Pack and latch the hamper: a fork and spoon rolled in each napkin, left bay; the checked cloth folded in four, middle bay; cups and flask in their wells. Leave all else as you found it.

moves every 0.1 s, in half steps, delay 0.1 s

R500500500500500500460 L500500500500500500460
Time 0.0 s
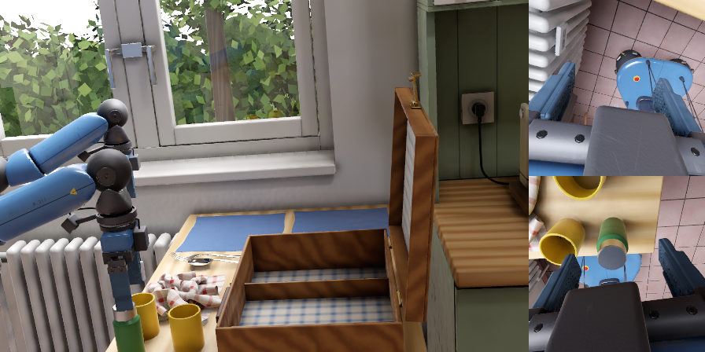C517 R427634526500600500502500400094e349592520 L399634661500600500502500400094e328600634

R490500505500502500460 L492500499500496500460
R479498514500504500460 L481502494500488500460
R462498523500506500500 L467506489500478500500
R447498533500510500460 L455508486500472500460
R439500537500512500470 L449508484500466500466
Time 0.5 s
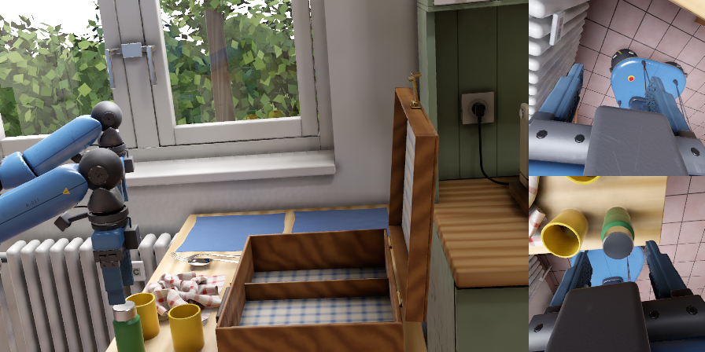C517 R421634530500600500498500400058e345594520 L394635659500600500514500401069e324601632

R437500537500512500500 L448510482500464500500
R439502537500512500500 L448510482500466500500
R441502537500512502500 L448510482500466500500
R441502535500510502500 L449510484500466500500
R441502535502510500500 L449510484500466500500
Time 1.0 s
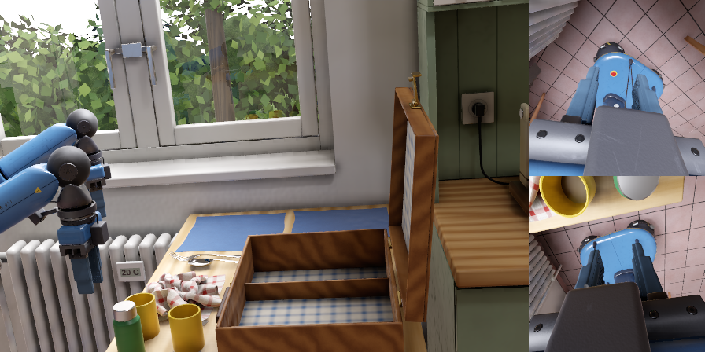C517 R404635540500600500487500401036e332599522 L380638654500600500546500411042e310604627

R441506537502512500500 L448510482498466500500
R441508537500512500500 L448510482498466500500
R443512535500510502500 L448510482500466502500
R443518535500510502500 L450510482500466502500
R443524535500512500500 L451510484500466500500
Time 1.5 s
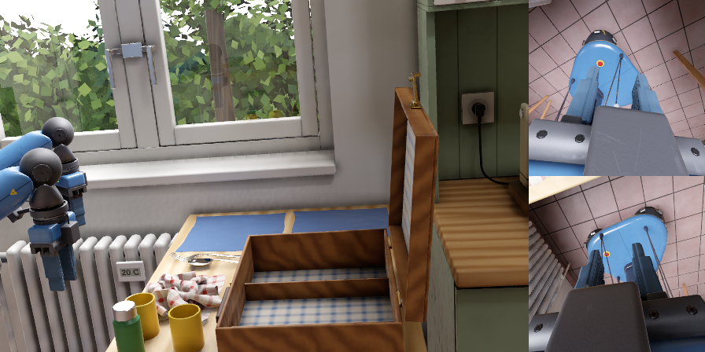C517 R388637550500600500477500403036e319603522 L366641650500600500572500431042e296604622

R445526535500512500500 L449510484500464500500
R445528535502510500500 L448510482500464500500
R443530535502510500500 L448510482500466500500
R452528530500508500500 L457508486500472500500
R468520521500506502500 L469506491500480500500
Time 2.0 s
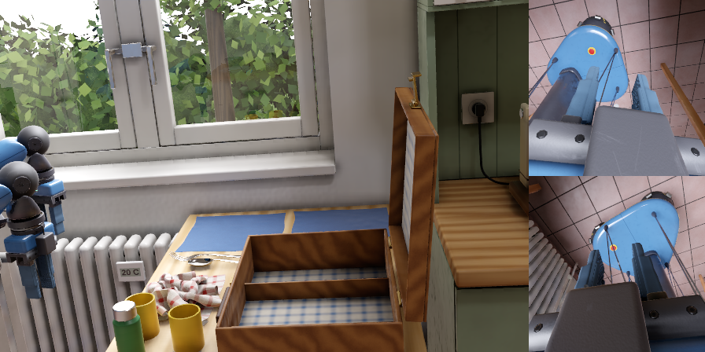C517 R373645560500600500467500406036e308604519 L352644645500600500591500458042e281602615

R483512511 L484504495500488500500
hold
hold
hold
hold
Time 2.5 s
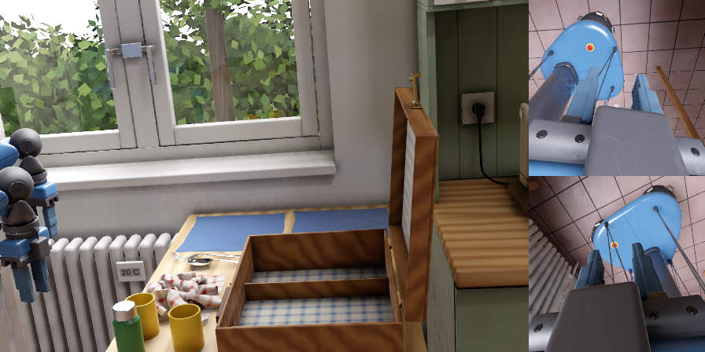C517 R370647562500600500465500406036e306604518 L349644644500600500594500465042e276601613

B501500500
B504501502
B509503504
B513504505
R504502502500502500500 B517505506
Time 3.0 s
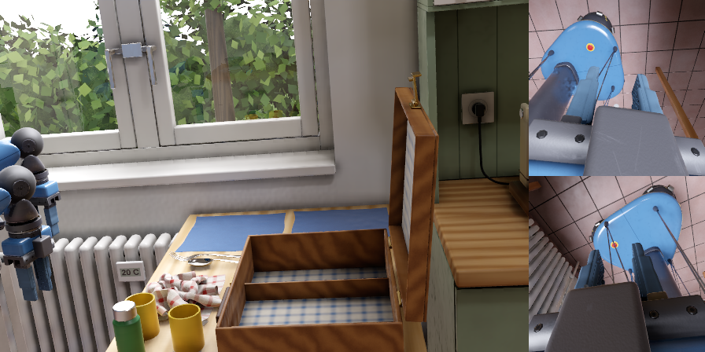C517 R372647563500600500466500406036e308604518 L350644645501600500594500465042e278601614

B521506508
R502500500500500500500 B525507510
B529507511
B532508512
L502500500 B534510513
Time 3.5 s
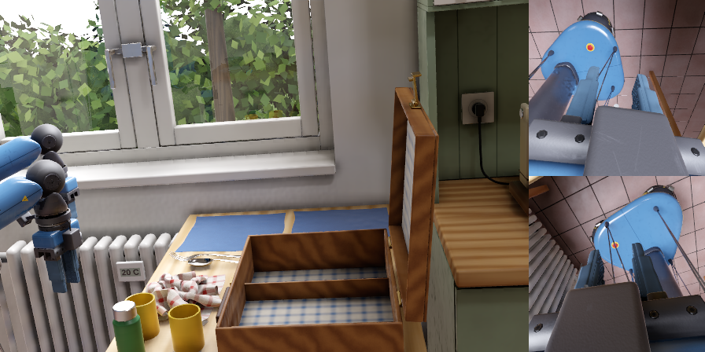C517 R385647571500600500469500405036e321604523 L361644652500600500595500469042e289601617

B536511514
B538511514
B540511515
B542512516
B543512517
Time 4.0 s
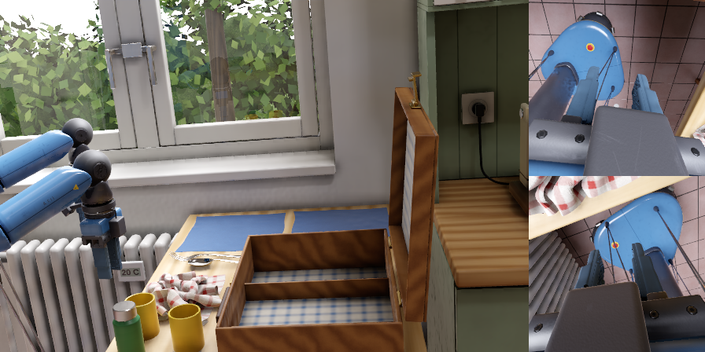C517 R406647583500600500474500403036e344604532 L377644663500600500597500474042e306601624

B543512517
B543512517
B542512516
B541512516
B541512515
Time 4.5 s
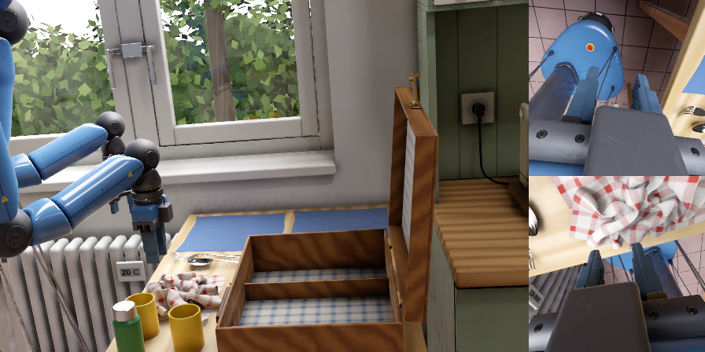C517 R428647599500600500480500402036e370604543 L394644677500600500598500480042e326601633

B539511515
B537510514
B534510514
B532509512
B528508511
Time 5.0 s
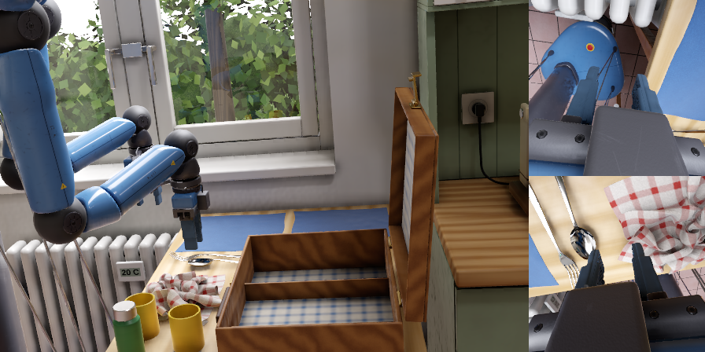C517 R447647614500600500486500401036e392604555 L409644689500600500599500486042e343601642

B525507510
B521506508
B518505506
B514504505
B510502504
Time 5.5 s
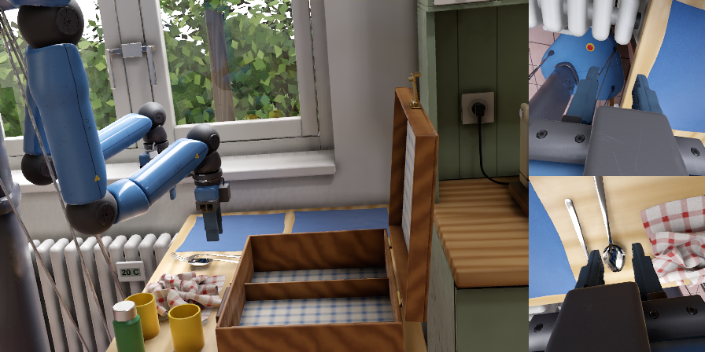C517 R457647623500600500489500401036e405604563 L417644697500600500599500489042e354601649

B505501502
hold
hold
hold
hold
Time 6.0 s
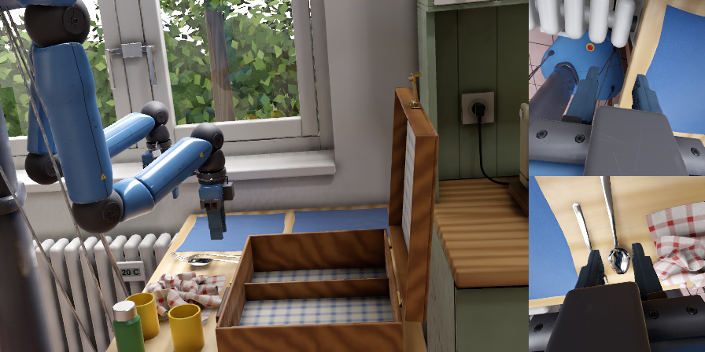C517 R459647624500600500489500401036e408604565 L418644698500600500599500489042e356601650

hold
hold
R502512500
R502526500
R504542500500502500500
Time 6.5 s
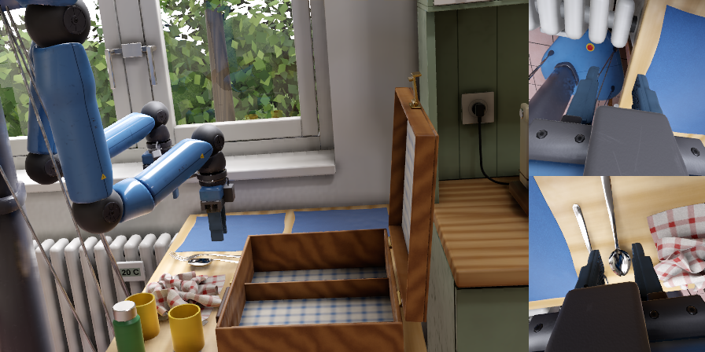C517 R459649624500600500489500401036e408604565 L418644698500600500599500489042e356601650

R506554500
R506560500500502500500
R506556501500502500500
R504542502
R502528500
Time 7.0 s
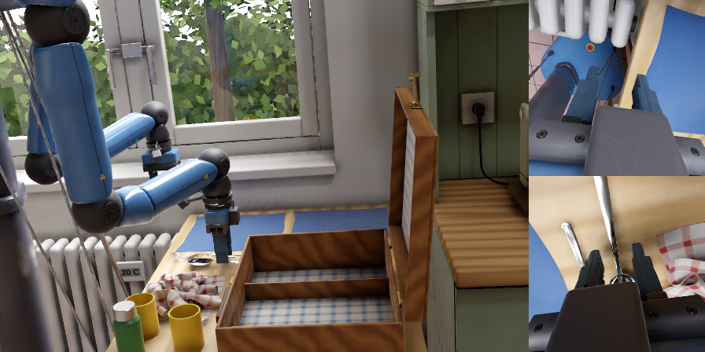C517 R461663624499600500487500401036e408604565 L418644698500600500599500489042e356601650

R500514500
hold
R500498500500502500500
hold
hold
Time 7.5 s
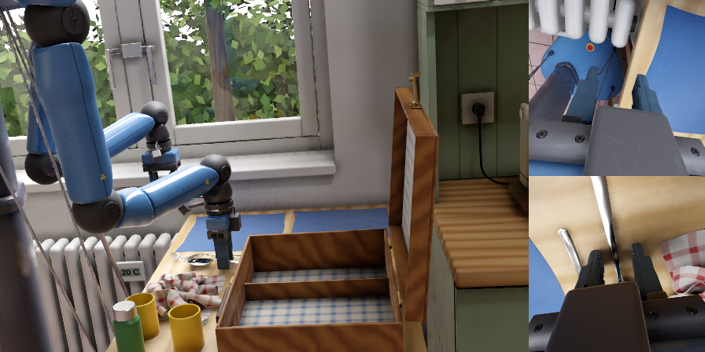C517 R461666624500600500486500401036e408604565 L418644698500600500599500489042e356601650

R500500500500500500464
hold
hold
hold
hold
hold
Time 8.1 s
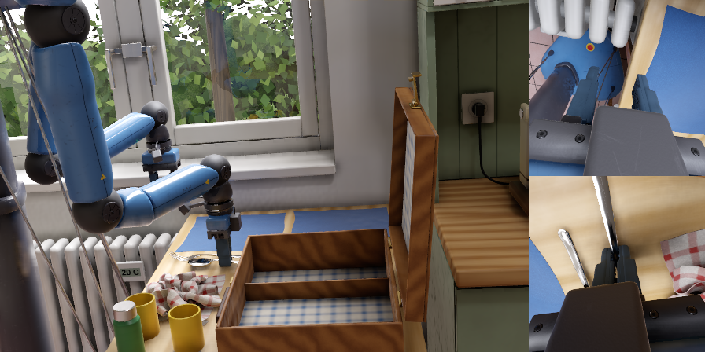C517 R461666624500600500486500401007e408604565 L418644698500600500599500489042e356601650

hold
hold
R500478502500498500500
R500458506500494500500
R500454518502484498500
R499462530500474500500
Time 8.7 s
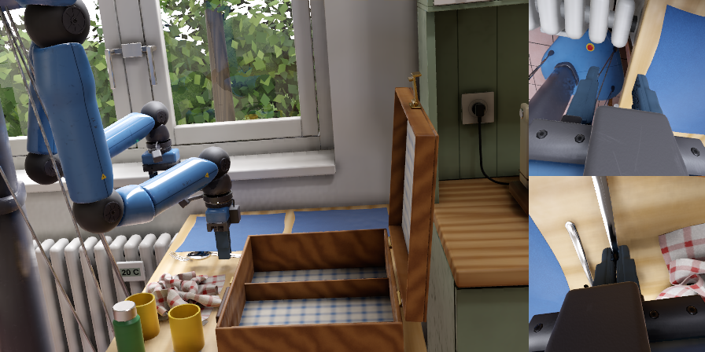C517 R461660625500600500490500400006e408604565 L418644698500600500599500489042e356601650

R499474536500468500500
R497484540500466500500
R497490540500466500500
R495492539500466500500
R495494539500466500500
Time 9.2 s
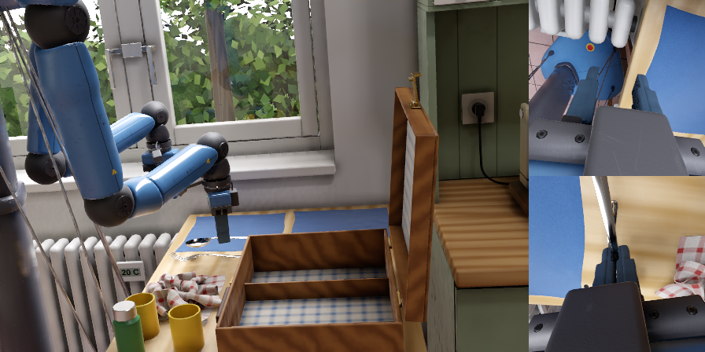C517 R460655636500600500521500402006e412604571 L418644698500600500599500489042e356601650

R493496539500466500500
R495496541500466500500
R495496541500466502500
R495496541502466502500
R494498543502464500500
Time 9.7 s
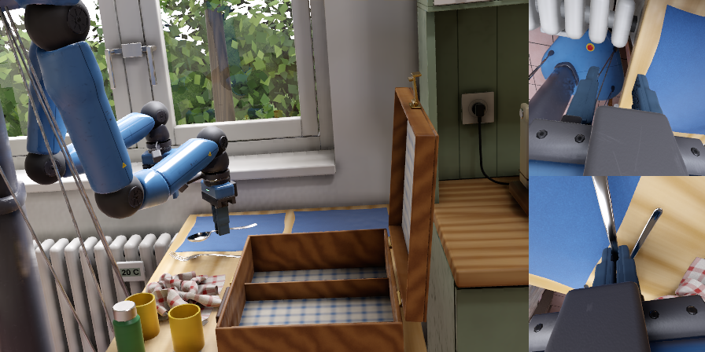C517 R459654647500600500551500414006e416602579 L418644698500600500599500489042e356601650

R493500541500464500500
R496498543500466500500
R496500543500466500500
R494500543500466500500
R494502543500466500500
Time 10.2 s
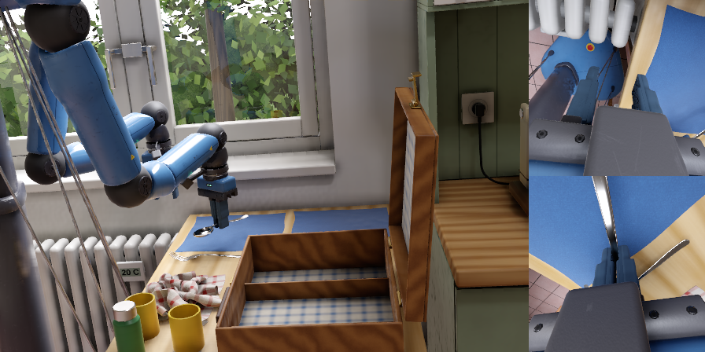C517 R457654658500600500577500436006e419600587 L418644698500600500599500489042e356601650

R496502543502466500500
R496504543502466500500
R496506543500466500500
R494508545500466500500
R494512545500466500500
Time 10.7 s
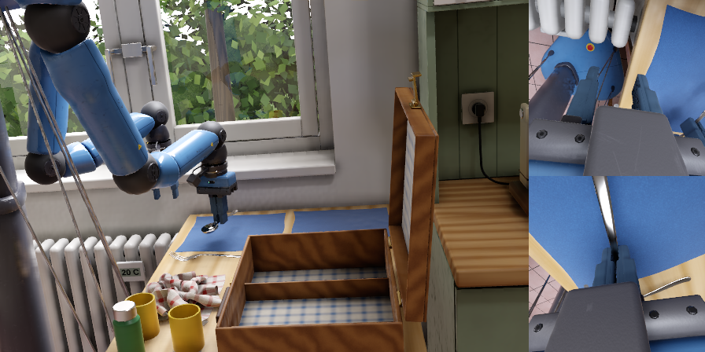C517 R456656670500600500593500465006e422596597 L418644698500600500599500489042e356601650

R496524543500466500500
R495534541500470500500
R496536528502480500500
R499534512
R500520502500498500500
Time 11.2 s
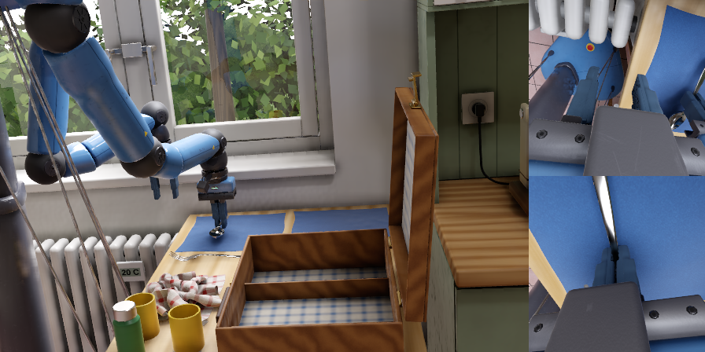C517 R455664680500600500599500489006e425590607 L418644699500600500599500489042e356601650

hold
hold
R500500500
hold
hold
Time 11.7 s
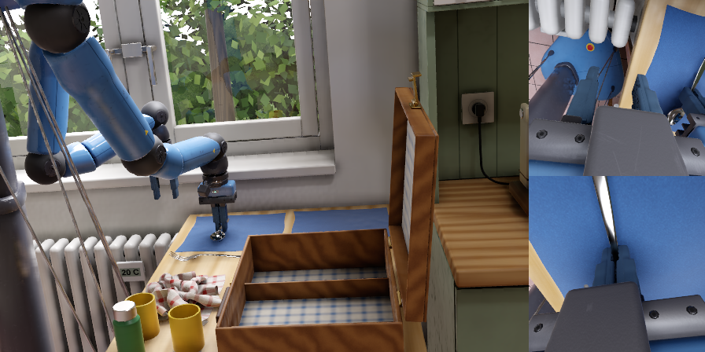C517 R455665680500600500599500490006e425590608 L418644698500600500599500489042e356601650

R500498500500500498524
hold
R500500498500500500500
hold
hold
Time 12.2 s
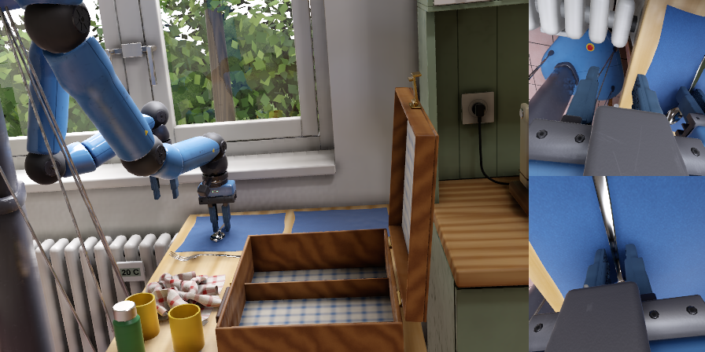C517 R455665680500600500599500490029e425590608 L418644698500600500599500489042e356601650

hold
hold
hold
R500480498
R498460494500504500500
R497460484500516502500
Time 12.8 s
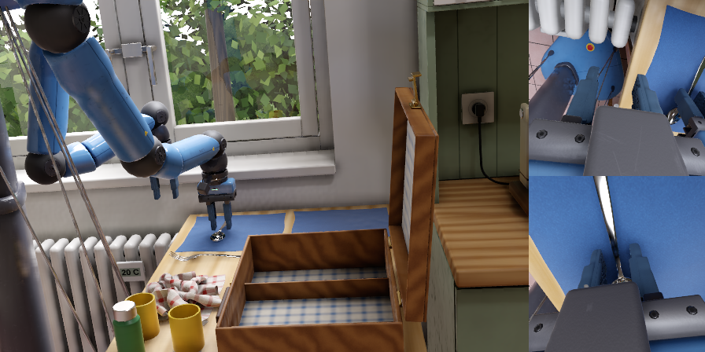C517 R455662680500600500599500489030e425590608 L418644698500600500599500489042e356601650

R496472472500526502500
R497482466500532500500
R497490466500534500500
R495494468500534500500
R496496470500534500500
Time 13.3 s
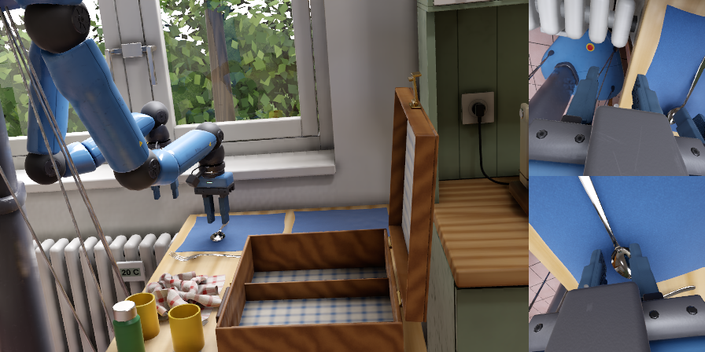C517 R454656672500600501593500463030e422595600 L418644698500600500599500489042e356601650

R496498470498534500500
R496498470498534500500
R497498468500534500500
R497498468500534500500
R495500468500534500500
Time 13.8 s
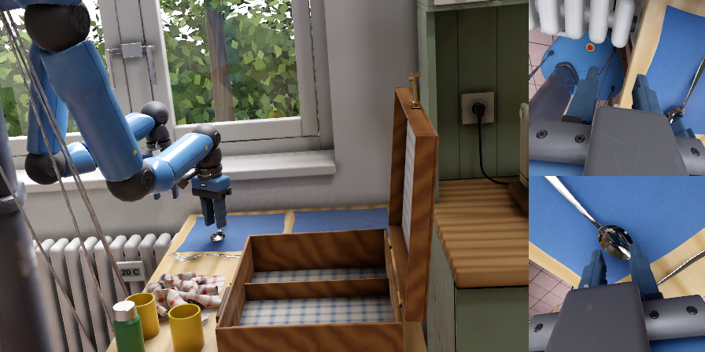C517 R453656664500600500576500435030e419598592 L418644698500600500599500489042e356601650

R496500470500534500500
R497500468500532500500
R495500468500532500500
R495500468500534500500
R495502466500534500500
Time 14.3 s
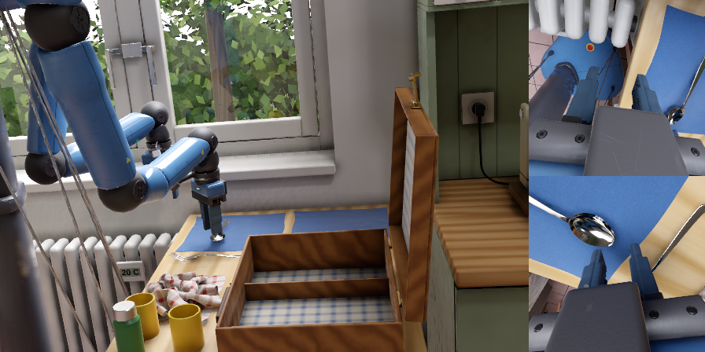C517 R452656655500600500552500414030e417601584 L418644698500600500599500489042e356601650

R495502466500534500500
R497502468500534500500
R495504466498534502500
R495506466498534502500
R495508468500534500500
